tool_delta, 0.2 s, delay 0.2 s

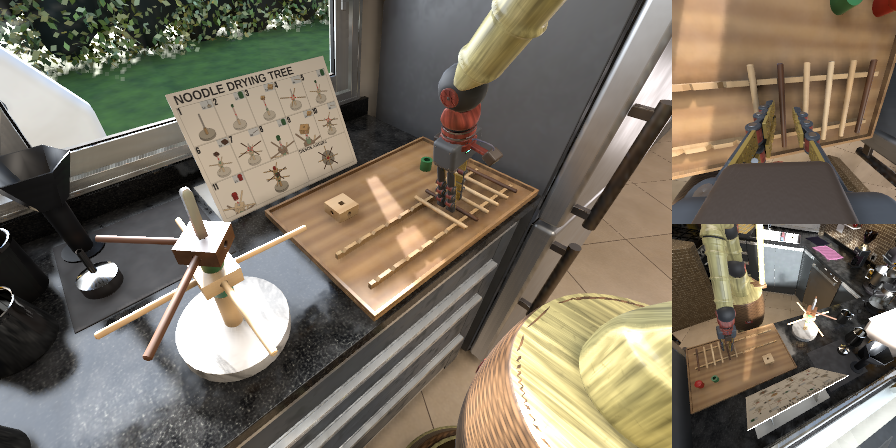R 267 488 637, 18 97 14, 75 -23 62, 28. Camera 536, -1 67 75, 100 1 0

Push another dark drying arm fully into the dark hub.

R501498512500500500500
